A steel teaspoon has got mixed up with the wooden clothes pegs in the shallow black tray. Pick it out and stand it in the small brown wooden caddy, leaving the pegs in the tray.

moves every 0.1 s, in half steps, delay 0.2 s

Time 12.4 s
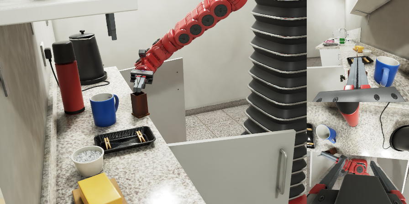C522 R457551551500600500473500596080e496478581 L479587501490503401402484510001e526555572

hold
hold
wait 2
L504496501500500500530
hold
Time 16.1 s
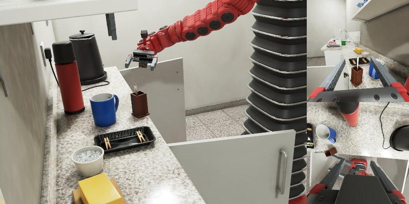C522 R457551551500600500473500596080e496478581 L481573522490504401402484510079e535554587

done
